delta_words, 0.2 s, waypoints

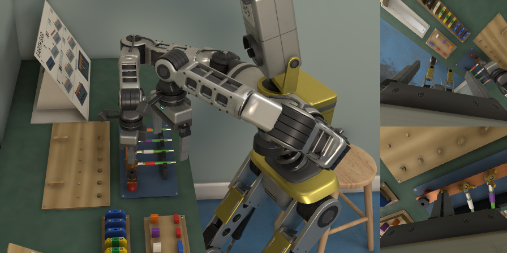R -127 1083 1340, 0 100 0, 5 0 100, 3. L -13 840 1108, 0 100 0, -54 0 84, 110. Base. Camera 1152, 2 58 81, 100 -4 0

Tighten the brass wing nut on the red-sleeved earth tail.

R tipaway 0 close 3 L right 0 B500500500
